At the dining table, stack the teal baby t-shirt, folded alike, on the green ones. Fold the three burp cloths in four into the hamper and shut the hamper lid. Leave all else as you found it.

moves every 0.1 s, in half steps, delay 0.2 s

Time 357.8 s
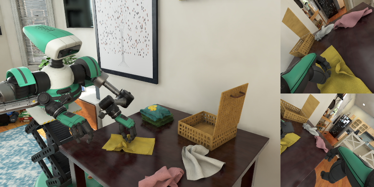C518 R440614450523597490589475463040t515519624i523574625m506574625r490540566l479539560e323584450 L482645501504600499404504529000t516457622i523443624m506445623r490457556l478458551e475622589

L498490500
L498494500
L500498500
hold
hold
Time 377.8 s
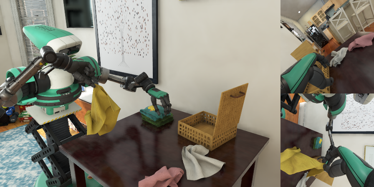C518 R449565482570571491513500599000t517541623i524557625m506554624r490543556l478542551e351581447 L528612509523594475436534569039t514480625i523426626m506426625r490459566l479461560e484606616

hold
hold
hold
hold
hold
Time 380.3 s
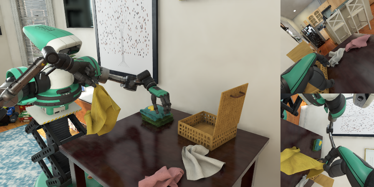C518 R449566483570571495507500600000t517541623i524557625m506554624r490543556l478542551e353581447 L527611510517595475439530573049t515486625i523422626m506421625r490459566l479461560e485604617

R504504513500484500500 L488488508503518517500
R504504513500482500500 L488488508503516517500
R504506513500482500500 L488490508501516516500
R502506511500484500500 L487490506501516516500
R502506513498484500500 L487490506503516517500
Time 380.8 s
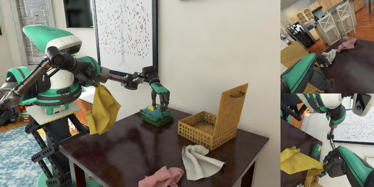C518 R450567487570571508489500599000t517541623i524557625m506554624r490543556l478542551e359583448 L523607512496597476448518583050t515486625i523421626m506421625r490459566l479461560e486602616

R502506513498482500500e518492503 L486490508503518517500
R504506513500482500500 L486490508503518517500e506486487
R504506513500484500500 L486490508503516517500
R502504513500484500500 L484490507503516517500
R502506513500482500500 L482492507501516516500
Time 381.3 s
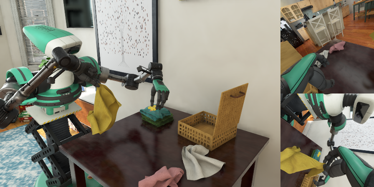C518 R451568491568571519473500596000t517541623i524557625m506554624r490543556l478542551e363583449 L518603514477595480460509591050t515486625i523421626m506421625r490459566l479461560e487600613

R504506513500482500500 L484492507501516516500
R504508513500484502500 L484492507503518517500
R502506513500484500500 L482492507503518517500
R502506513500482500500 L482492507507516518500
R501506514500480500500 L482490507509514516500
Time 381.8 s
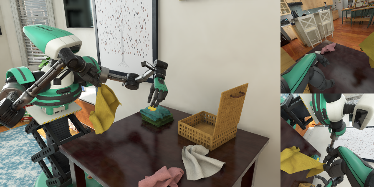C518 R452569495564571530458500591000t517541623i524557625m506554624r490543556l478542551e369583451 L513600516459590487474502597050t515486625i523421626m506421625r490459566l479461560e488599608

R503506515500480500500 L481492505512514514500
R503508515498480500500 L479494504512514514500
R502508513498478502500 L479494506512514514500
R502506513500478502500 L477494506513514517500
R503506515500480500500 L477492506513514517500
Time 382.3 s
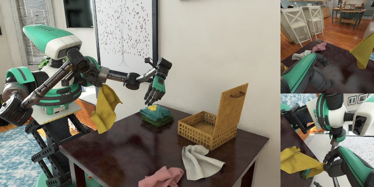C518 R452570499558570541442500582000t517541623i524557625m506554624r490543556l478542551e376583454 L508597518445584501488491599050t515486625i523421626m506421625r490459566l479461560e489596601

R503508515500480500500 L475494504512514514500
R501508514500480500500 L473494503512514514500e504482480
R501508514500480500500e522488512 L473494505512514514500e504476487
R501508514500480500500e522486514 L473492505512514514500e504476489
R503506517500480500500 L471494505512514514500e502478488
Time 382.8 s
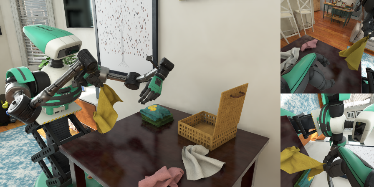C518 R453572502549571551428500570000t517541623i524557625m506554624r490543556l478542551e383583458 L501595520436575517502480598050t515486625i523421626m506421625r490459566l479461560e490593595

R503508517500478500500 L471496505514514515500e502480488
R501508514498480500500 L471496505511514516500e502480488
R501508514498482500500 L473496505510514514500e502482490
R502506513500484500500e516484511 L475496506510512512500e501482492
R500506510500486500500e509480506 L479498504508508510500e501488494
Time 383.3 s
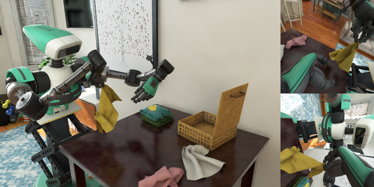C518 R453573507538571560416500554000t517542623i524557625m506554624r490543556l478542551e389581462 L493592522430563534518470594050t515486625i523421626m506421625r490459566l479461560e490588592

R501504506500490500500e506478503 L484498501507506507500e501490494
Re502482500
R500502502
R498502502500500500500
L500502502
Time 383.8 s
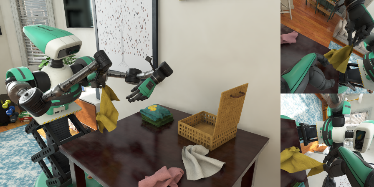C518 R453574510531571564410500543000t517542623i524557625m506554624r490543556l478542551e391577464 L488591523428553545530465589050t515486625i523421626m506421625r490459566l479461560e490586591

R500502500
hold
hold
hold
hold
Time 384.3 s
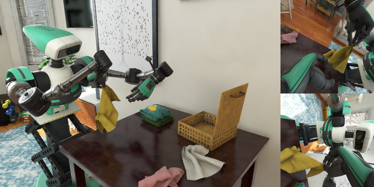C518 R453574510531571564410500543000t517542623i524557625m506554624r490543556l478542551e391577464 L488591523428553544530466589050t515486625i523421626m506421625r490459566l479461560e490586591

hold
hold
hold
hold
hold
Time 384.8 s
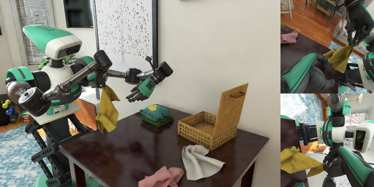C518 R453574510531571564410500543000t517542623i524557625m506554624r490543556l478542551e391577464 L488591523428553544529466589050t515486625i523421626m506421625r490459566l479461560e490586591

hold
hold
hold
hold
hold
hold
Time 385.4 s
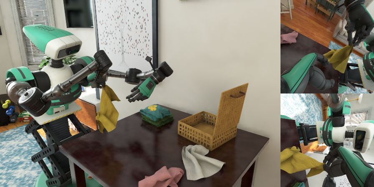C518 R453574510531571564410500543000t517542623i524557625m506554624r490543556l478542551e391577464 L488591523428553544529466589050t515486625i523421626m506421625r490459566l479461560e490586591

L492502499
L487502496500502502500e500496502
L485504495e501492506
L481504495498500502500e503492509
L476506496498500502500
L474508497498502502500
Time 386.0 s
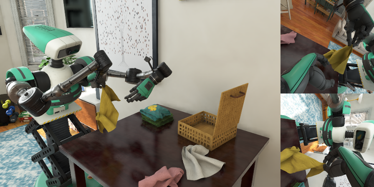C518 R453574510531571564410500543000t517542623i524557625m506554624r490543556l478542551e391577464 L486591523427552545531466589050t515486625i523421626m506421625r490459566l479461560e491585591

L476508498
L478508498500502502500
L478508500498502502500
L479508504
L481510507500500502500
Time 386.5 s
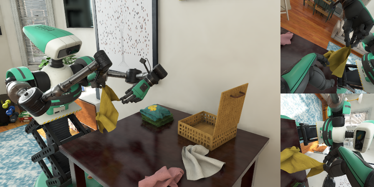C518 R453574510531571564410500543000t517542623i524557625m506554624r490543556l478542551e391577464 L479593522427552545532468589050t515486625i523421626m506421625r490459566l479461560e491587594

L482510507500502502500
L482512509500502502500
L482512509500502502500
L482514511
L482514511500502500500
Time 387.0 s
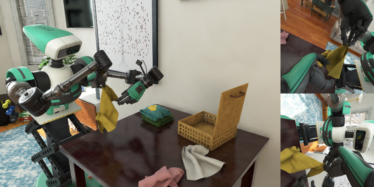C518 R453574510531571564410500543000t517542623i524557625m506554624r490543556l478542551e391577464 L475594523428552546534469589050t515486625i523421626m506421625r490459566l479461560e490590597

L484514511
L486512510500502502500
L488510510
L492508509
L495506503
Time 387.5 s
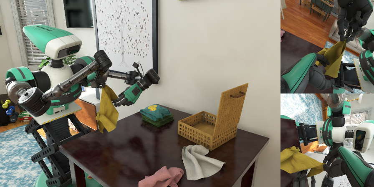C518 R453574510531571564410500543000t517542623i524557625m506554624r490543556l478542551e391577464 L470598526428551547535469588050t515486625i523421626m506421625r490459566l479461560e490592601

hold
L500502500
hold
hold
hold
Lt500493500i500506500m500505500
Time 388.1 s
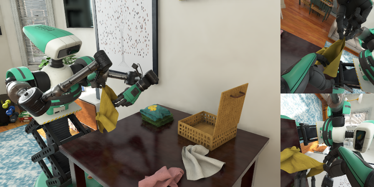C518 R453574510531571564410500543000t517542623i524557625m506554624r490543556l478542551e391577464 L469599527428550547536470588050t515486625i523421626m506421625r490459566l479461560e490592602

hold
Lt500494500i500506500m500505500
Lt500495500i500506500m500505500
Lt500495500i500506500m500505500
Lt500495500i500506500m500505500
Lt499495500i500506500m500505500
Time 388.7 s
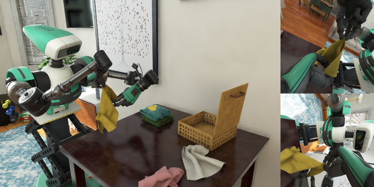C518 R453574510531571564410500543000t517542623i524557625m506554624r490543556l478542551e391577464 L469599527428550547536470588033t515478625i523430626m506428625r490459566l479461560e490592602

Lt499495500i500506500m500505500
Lt500494500i500506500m500505500
Lt500495500i500506500m500505500
Lt500494500i500507500m500505500
Lt500494500i500507500m500505500
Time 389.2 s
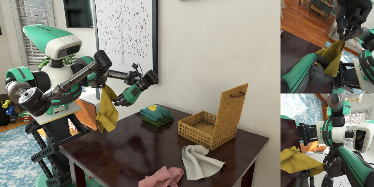C518 R453574510531571564410500543000t517542623i524557625m506554624r490543556l478542551e391577464 L469599527428550547536470588017t515470625i523440626m506436625r490459566l479461560e490592602

Lt500494499i500507499m500505500
Lt500494499i500506499m500505500
Lt500495500i500506499m500505500
Li500505499m500505500
Lt500494500m500506500
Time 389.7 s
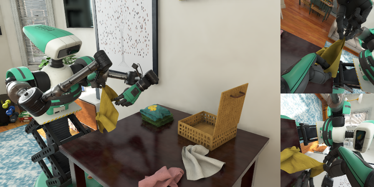C518 R453574510531571564410500543000t517542623i524557625m506554624r490543556l478542551e391577464 L469599527428550547536470588001t515462625i524449626m506444626r490459566l479461560e490592602

Lt500492499m500506499
Lt500496499m500507499
Lt501489496i498506498m499505497l500500499
Lt502482494i497509497m499508496r500500497l500500498
Lt502476491i496511495m499509494l501500497
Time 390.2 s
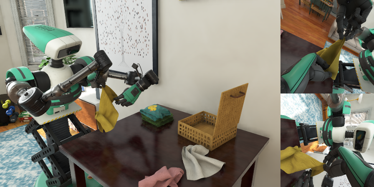C518 R453574510531571564410500543000t517542623i524557625m506554624r490543556l478542551e391577464 L469599527428550547536470588000t515463626i525450626m507449627r490459566l479461560e490592602

Lr500500497
Lr500500497l501499497
Li495510496r500500497
Lr500500497l500500498
Lr500500497l500500498
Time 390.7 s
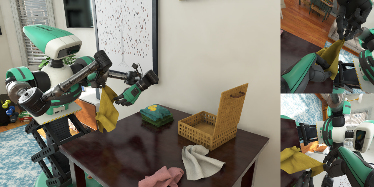C518 R453574510531571564410500543000t517542623i524557625m506554624r490543556l478542551e391577464 L469599527428550547536470588000t514461625i525451625m507448626r490459562l479461556e490592602

Ll500500498
Lr500499497l500499498
hold
Ll500499499
Lr499499499l500499499
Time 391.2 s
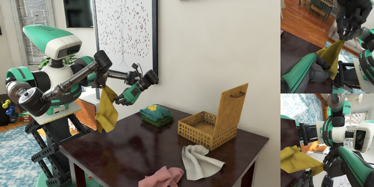C518 R453575510531571564410500543000t517542623i524557625m506554624r490543556l478542551e391577464 L469599527428550547536469588000t514461625i524450626m507449626r491459557l479460552e490592602

R498500500500502500500 L502496500498500498500
R498498498500508500500 L506488501495500493500r499499499l500499499
R498496498500514500500 L510478500490500488500r500499499
R498494498500518500500 L513470498486500485500e506474503
R499494496500520500500 L515464497485500483500e506470503
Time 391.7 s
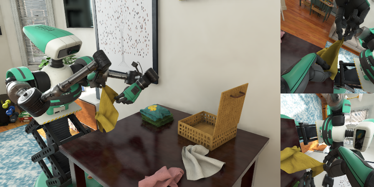C518 R454574510532571563411500545000t517542623i524557625m506554624r490543556l478542551e390577463 L469598527429553546535470589000t514461625i524451625m507449626r490458556l478459551e490592602

R497494495500524500500 L515462497481500480500
R497494495500526500500 L513460494480500478500
R499496494500526500500 L511460494482500476500
R499498494500524500500 L509462494484500477500
R499500496500524498500 L507462493484498477500
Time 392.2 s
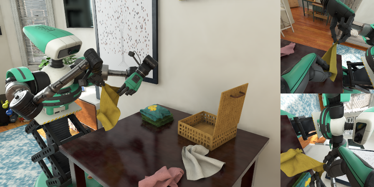C518 R454572508546571554424500565000t517542623i524557625m506554624r490543556l478542551e384579459 L474587525441573535531479593000t514461625i524451625m507449625r490457556l478458551e491585603

R499502496502522498500 L506464491484498475500
R497502493502522500500e472498485 L506466491486498475500
R497502493500522500500 L504466489486498475500
R497502495500522500500 L502466488487498473500
R499502496500520500500 L500470490488498476500
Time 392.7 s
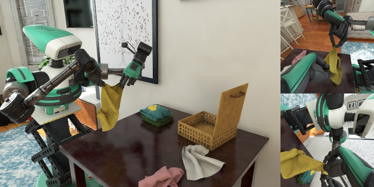C518 R454572506556571543440500580000t517542623i524557625m506554624r490543556l478542551e377580455 L477577522460588523525486596000t514461625i524451625m507449625r490457556l478458551e492579603

R499502496500518500500 L499476492488500477500
R499502496500514500500 L497480491489500482500
R499502496500512498500 L497484491492498486500
R498502498500508498500 L499492496496500491500
hold
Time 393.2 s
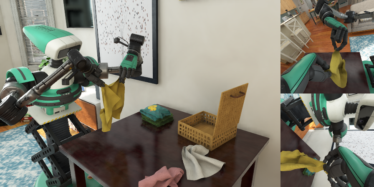C518 R454572504562571533453500588000t517542623i524557625m506554624r490543556l478542551e371581452 L478571519478596514522492597000t514461625i524451625m507449625r490457556l478458551e492574602

L500500500
hold
hold
hold
Rt499505498i499497499m500500499r500499502l501499501
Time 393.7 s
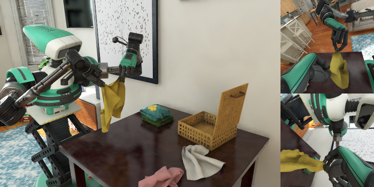C518 R454572504564570531456500590000t517542623i524557625m506554624r490543556l478542551e370581451 L478569518481598512522493597000t514461625i524451625m507449625r490457556l478458551e492573601

Rt499491501i500508500m500511501r500496504l501498504
Rt498480502i500516500m500519501r500498508l500499505
Rt498478502i500517500m500517501r500499505l500499504
Rr500500503
Rt500494500i500504500r500500502l500500502
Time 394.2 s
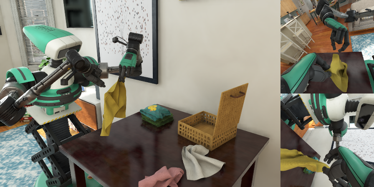C518 R454572504564570531456500590024t515529624i524568625m506568625r490540562l478540556e370581451 L478569518481598512522493597000t514461625i524451625m507449625r490457556l478458551e492573601

Rr500500502l500500502
Rr500500502
Rr500500502
Rl501500501
hold
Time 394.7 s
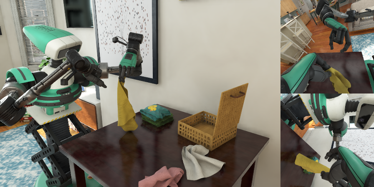C518 R454572504564570531456500590040t515519624i524575625m506574625r490540565l478540558e370581451 L478569518481598512522493597000t514461625i524451625m507449625r490457556l478458551e492573601

Rl500499501
hold
hold
hold
R493498493499506504500t500498500i500502500m500503500 L500498498499498496500
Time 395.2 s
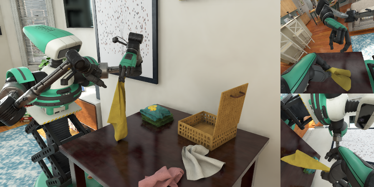C518 R454572504564570531456500590040t515519624i524575625m506574625r490540566l478539560e370581451 L478569518481598512522493597000t514461625i524451625m507449625r490457556l478458551e492573601

R486496485499514506500t500495500i500504500m500505500 L503494496497498493500
R480494476499518506500i500504500m500505500 L503488492496498489500e498480498
R475494469499522508500 L506484491496496487500
R472494464498528510500 L508482489497496483500
R472496464498530512500e453480488 L508484489495496483500
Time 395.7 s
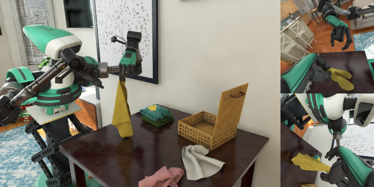C518 R451571500564573524466499594049t515515624i524579625m506579625r490540566l478539560e366580450 L479567517487599509520493598000t514461625i524451625m507449625r490457556l478458551e492572601

R472496464498530512500e457476490 L506482489493496482500
R474496465500530512500e461482493 L506484489495496481500
R475498467500530512500 L506484489495496481500
R479500468498532514500 L506486489495496483500
R483500471498532512500 L504486491493496482500
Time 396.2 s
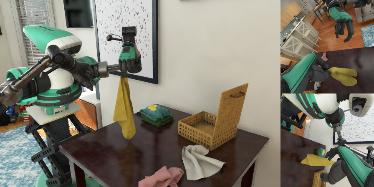C518 R444569489559581505494498600050t515514624i524579625m506580625r490540566l478539560e354576447 L482562514504600505515494599000t514461625i524451625m507449625r490457556l478458551e491567599

R485500473502530513500 L503488492495496483500
R486502475506530513500 L502490490497496485500
R486504475508530512500 L502492490498498487500
R488508474508528512500 L502492490498498487500
R490510474508528514500 L502492490498496487500
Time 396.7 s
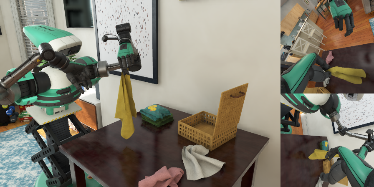C518 R439569481548588491524498597050t515514624i524579625m506580625r490540566l478539560e346573447 L484558511518598501511497599000t514461625i524451625m507449625r490457556l478458551e491564597

R490512476508530514500e479486502 L502492490498496487500
R490514476508530512500 L502492490498496487500
R492514476508530512500 L498492489496496487500
R492518476508530512500 L498496489498496489500
R494516477508530512500 L502494490498496489500
